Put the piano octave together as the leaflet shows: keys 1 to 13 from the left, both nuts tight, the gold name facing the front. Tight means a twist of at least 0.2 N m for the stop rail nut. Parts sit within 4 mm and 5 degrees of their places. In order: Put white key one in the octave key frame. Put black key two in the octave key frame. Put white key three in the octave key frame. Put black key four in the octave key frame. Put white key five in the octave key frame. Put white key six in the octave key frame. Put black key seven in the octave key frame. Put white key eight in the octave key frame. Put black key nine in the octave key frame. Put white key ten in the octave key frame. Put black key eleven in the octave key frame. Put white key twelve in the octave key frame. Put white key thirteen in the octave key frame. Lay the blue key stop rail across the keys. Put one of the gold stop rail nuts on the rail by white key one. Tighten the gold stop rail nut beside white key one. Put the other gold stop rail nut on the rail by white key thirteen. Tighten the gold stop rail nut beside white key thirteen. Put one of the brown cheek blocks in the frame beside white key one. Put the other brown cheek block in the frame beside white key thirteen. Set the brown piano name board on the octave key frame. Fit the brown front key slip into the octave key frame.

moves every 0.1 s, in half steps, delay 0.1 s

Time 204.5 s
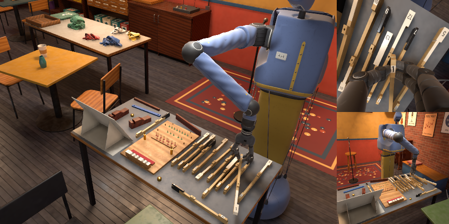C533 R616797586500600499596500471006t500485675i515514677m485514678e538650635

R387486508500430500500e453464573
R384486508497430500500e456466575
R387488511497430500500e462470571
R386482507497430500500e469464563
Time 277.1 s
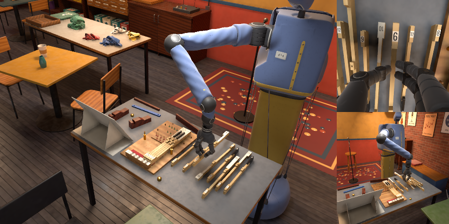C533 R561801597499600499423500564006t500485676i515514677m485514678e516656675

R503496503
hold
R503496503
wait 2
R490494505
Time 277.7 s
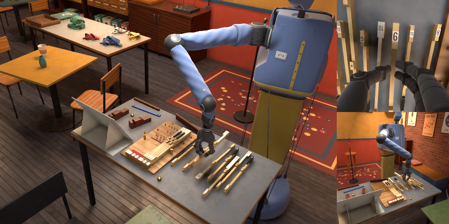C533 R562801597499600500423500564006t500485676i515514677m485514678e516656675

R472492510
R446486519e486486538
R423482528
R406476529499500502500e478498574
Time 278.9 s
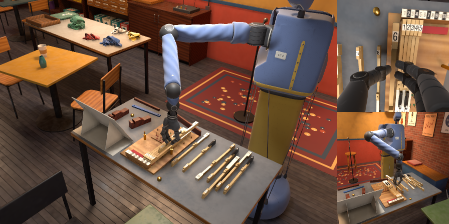C533 R507791615497600498423499564006t500485676i515514677m485514678e508651711

R407486531
R433510522500500503500
R458534514m500482492
R483538507
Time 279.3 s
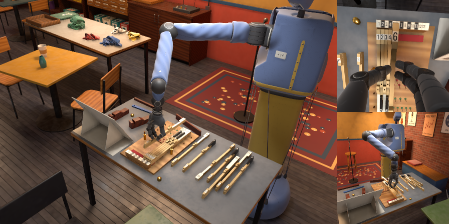C533 R487790622496600498423498564006t500485676i515514677m485514678e508651717

R497530500
R503514500
R503500503499500502500
hold
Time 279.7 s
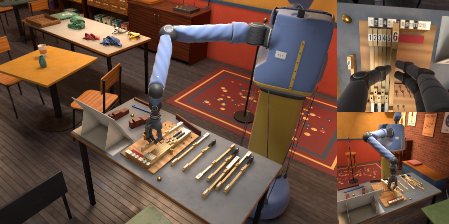C533 R484797622495600498423498564006t500485676i515514677m485514678e508654715

hold
hold
hold
R504498498
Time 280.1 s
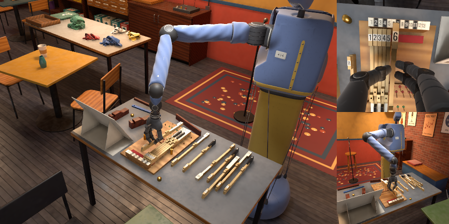C533 R484797622495600498423498564006t500485676i515514677m485514678e508654716

hold
hold
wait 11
R503502503
R503508503
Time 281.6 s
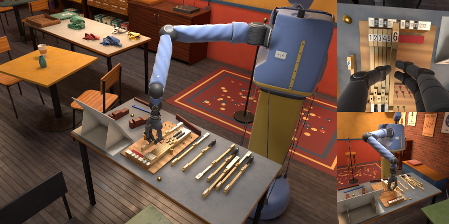C533 R484797622495600498423498564006t500485676i515514677m485514678e508655716

R503512503
R502510501
R506506500
R507504498
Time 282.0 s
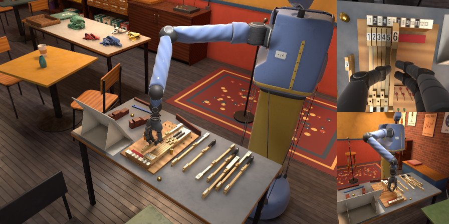C533 R484800622495600498423498564006t500485676i515514677m485514678e508656715

R506506500e500502482
R504510501
R503510500
R502512501
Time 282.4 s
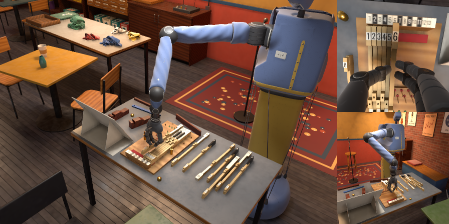C533 R485803622495600498423498564006t500485676i515514677m485514678e508656713

R502508501
R504504501
hold
hold
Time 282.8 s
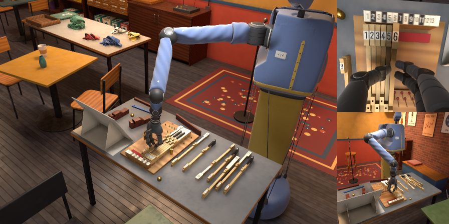C533 R485805622495600498423498564006t500485676i515514677m485514678e508657712

R502496501
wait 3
Rt500511496i500491497m500491497
Rt500501500i500499500m500499500
Rt500499500i500501500m500501500
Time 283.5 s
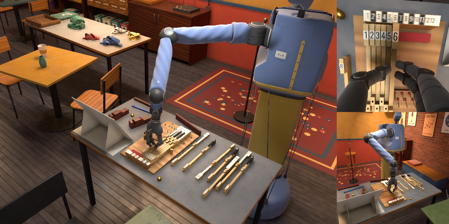C533 R485806622495600498423498564007t500485676i515514678m485514678e508657712

Rt500498500i500503500m500503500
Rt500497499i500504499m500504499
hold
Rt500497500i500502500m500502500
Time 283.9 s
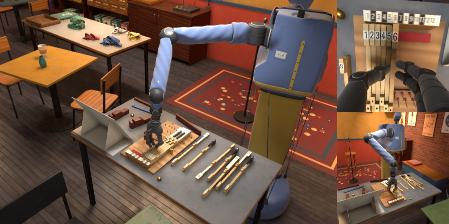C533 R485806622495600498423498564012t500483677i515517678m485517678e508657712

Ri500502501
Rt500498501m500501501
hold
Rt500499500
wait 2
R503482500
R503464500
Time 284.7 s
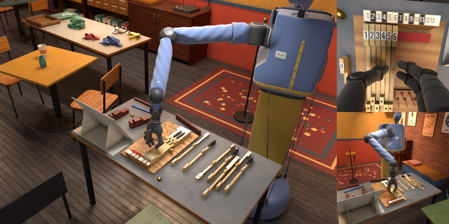C533 R485806622495600498423498564019t500478676i515520678m485520678e508657712

R510438498
R522422493
R545434478
R571458467503500500500
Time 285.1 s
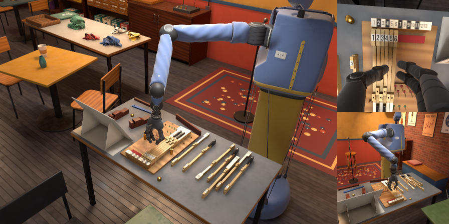C533 R486794621495600497423498564019t500478676i515520678m485520678e508653716

R590486454e503494447
R604504447e505500436
R608512446501500498500e508508430
R608512448
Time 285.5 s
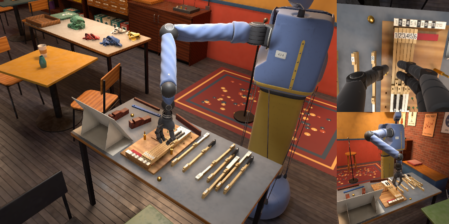C533 R505790611495600498423497564019t500478676i515520678m485520678e509651707

R610510447500500497500
R610512447
R610512447500498497500e517514419
R610512447
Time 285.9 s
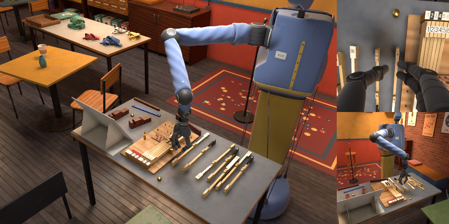C533 R529793599496600499424498564019t500478676i515520678m485520678e511654692

R609510444501500498500
R610512447501500498500
R610514447e532522417
R608512446500500497500e537516415
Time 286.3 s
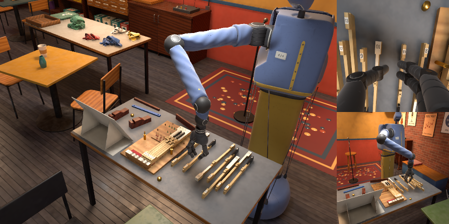C533 R552797586497600500423498564019t500478676i515520678m485520678e517657672

R608512446
R608512448
R610510447
R607512447
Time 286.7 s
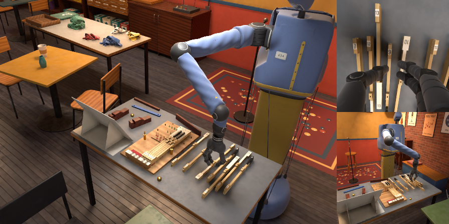C533 R573800575498600500423499564019t500478676i515520678m485520678e526661652

R601510450500498497500
R588508457e548518438
R566506470e539512452
R540502482
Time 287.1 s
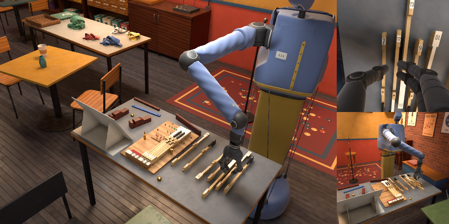C533 R595803564499600500423499563019t500478676i515520678m485520678e538666635

R518500494
R507496498
hold
hold
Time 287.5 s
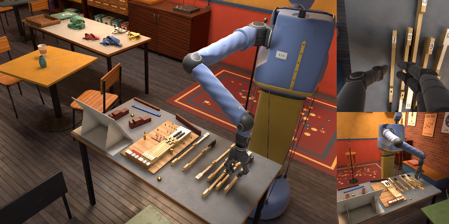C533 R603804560499600500423499563019t500478676i515520678m485520678e541667631

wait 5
R502498501
hold
hold
hold
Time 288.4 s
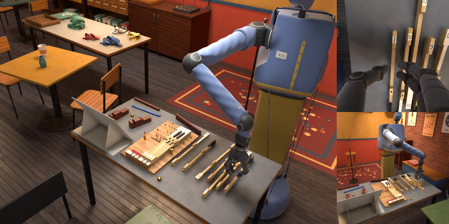C533 R603804560499600500423500563019t500478676i515520678m485520678e541667632

R502506501
R503516503
R505528504
R503536503500500500500
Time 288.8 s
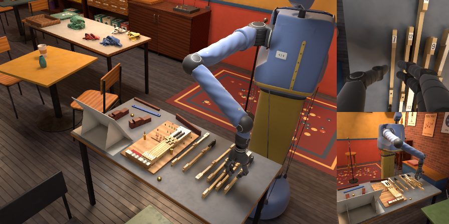C533 R603807560499600500423500563019t500478676i515520678m485520678e541668631

R502542504
R502540501500500500500
R502530501
R503520503
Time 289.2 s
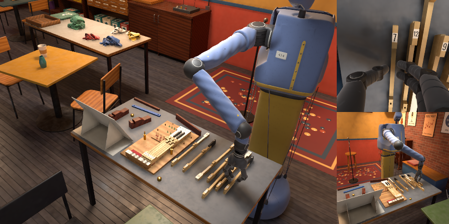C533 R603816560500600501423499563019t500478676i515520678m485520678e543674631

R503508503
hold
Rt500504500i500496500m500495500
R503498500t500505500i500495500m500494500
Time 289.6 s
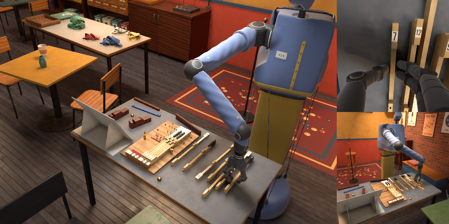C533 R603818561500600500423499563019t500478676i515520678m485520678e543676631

Ri500495500m500494500
Rt500505500i500495500m500494500
Rt500499500i500495500m500499499
Rt500504499i500497499m500495498
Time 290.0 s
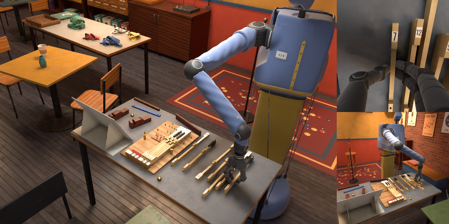C533 R603818560500600500423500563010t500483677i515515678m485515679e543676631

Rt500513494i500491496m500489495
Rt500522490i500485493m500483493
Rt500524488i500483492m500481492
hold
